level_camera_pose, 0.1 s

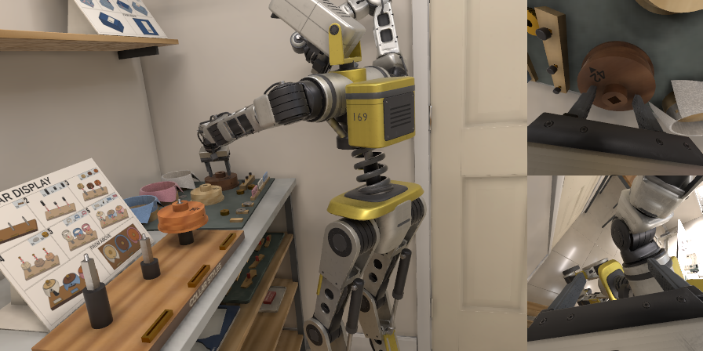R 267 74 1396, 65 64 -40, 29 -70 -65, 110. L -223 401 1618, 4 93 37, -99 0 10, 64. Base. Camera 467, -3 26 97, 99 11 0
R567519599565564460529430435110 L444600655504593537401500510064 B500500500

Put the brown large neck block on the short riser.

L444600654504593537401500510024
